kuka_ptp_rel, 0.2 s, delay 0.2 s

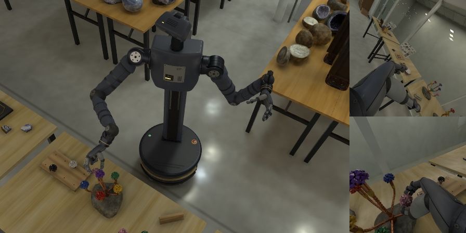R joints 39 42 -42 95 3 -71 124, 690 -324 181, 70 23 -67, 35 -94 4, 34, tips 16 23 124, 24 71 125, 6 73 125, -10 43 56, -22 42 51. L joints -8 27 81 130 91 -87 62, 321 465 405, 69 -70 -18, -70 -71 4, 96, tips 15 12 123, 21 -106 124, 4 -106 125, -13 -107 122, -28 -104 102. Torso joints 761. Base. Camera 1415 115 1618, -62 -4 -78, -13 99 5

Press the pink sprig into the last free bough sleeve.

R: PTP_REL {A1 -0.01, A2 -0.07, A3 0.00, A4 -0.18, A5 -0.02, A6 0.13, A7 -0.02}
R: GRIP(39.2)
R: SET_thumb({thumb_x -0.2, thumb_y -6.7, thumb_z 1.0})
R: SET_index({index_x 0.4, index_y 4.3, index_z 0.5})
R: SET_middle({middle_x -0.3, middle_y 4.7, middle_z 0.5})
L: PTP_REL {A1 0.02, A2 0.02, A3 -0.15, A4 0.05, A5 -0.12, A6 0.07, A7 0.06}
